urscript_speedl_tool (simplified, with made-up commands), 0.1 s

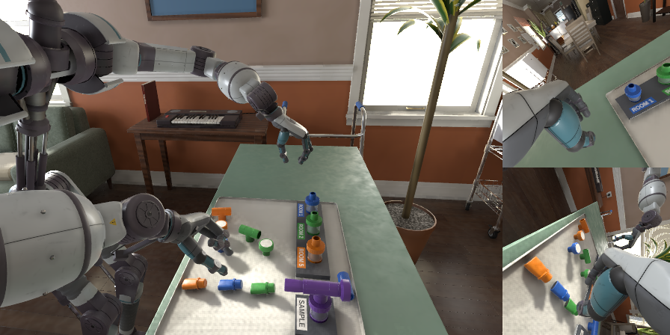R -79 492 540, 64 77 -10, 15 0 99, 24, tips 21 27 153, 22 89 155, 9 54 93. L 145 442 1003, 0 100 0, -99 0 11, 34, tips 21 -31 153, 30 -85 155, 6 -85 154. Base. Camera 592, -1 43 90, 100 3 0

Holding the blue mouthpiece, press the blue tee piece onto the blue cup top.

right: speedl(in_tool([0.019, 0.001, 0.011, -0.05, 0.03, -0.01]), a=5)
right: rq_move(202)
right: set_thumb([0.000, 0.000, 0.000])
right: set_index([0.000, 0.000, 0.000])
right: set_middle([0.000, 0.000, 0.000])
left: speedl(in_tool([0.000, 0.000, 0.000, 0.00, 0.00, 0.00]), a=5)
left: rq_move(182)
left: set_thumb([0.000, 0.000, 0.000])
left: set_index([0.000, 0.000, 0.000])
left: set_middle([0.000, 0.000, 0.000])
set_base([0.000, 0.000, 0.00])
